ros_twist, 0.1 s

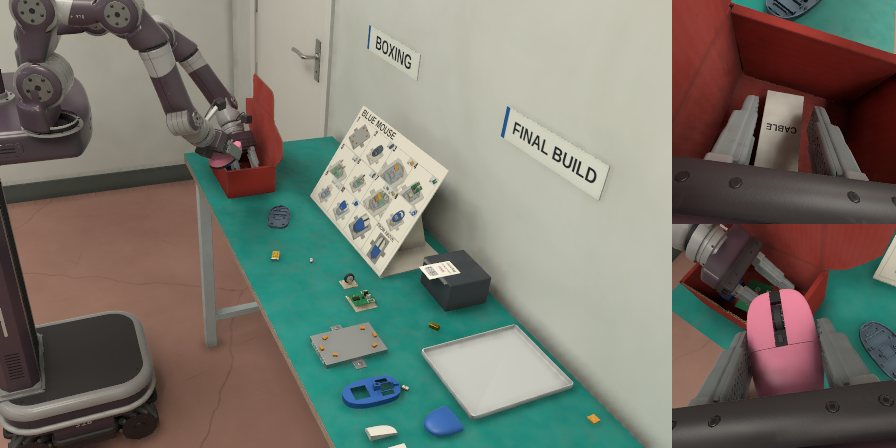R 469 -156 967, 57 51 -65, 66 -75 -1, 61. L 557 -60 842, 10 -74 -67, -99 -13 0, 48. Base. Camera 84 -1668 1698, 37 77 -52, 92 -40 6

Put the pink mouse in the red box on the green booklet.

right_twist: {linear: {x: 0.000, y: 0.000, z: 0.000}, angular: {x: 0.00, y: 0.00, z: 0.00}}
right_gripper: {position: 0.059}
left_twist: {linear: {x: -0.003, y: 0.004, z: 0.220}, angular: {x: 0.00, y: 0.00, z: 0.00}}
left_gripper: {position: 0.048}
cmd_vel: {linear: {x: 0.000, y: 0.000}, angular: {z: 0.00}}
